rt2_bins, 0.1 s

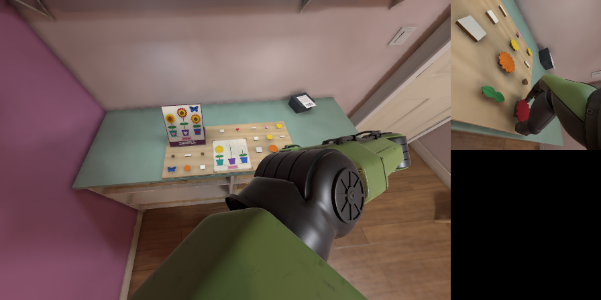R 114 -598 30, -40 -27 -88, 52 -85 2, 32, tips 14 13 125, 15 77 126, 6 44 66, -10 42 58. Base. Head -46 57. Camera 98 -50 756, 37 -39 -84, -72 -69 0

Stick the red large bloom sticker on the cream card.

0 128 128 131 127 129 129 211 128 128 128 128 128 128 128 128 128 128 128 128 128 128 128 128 128
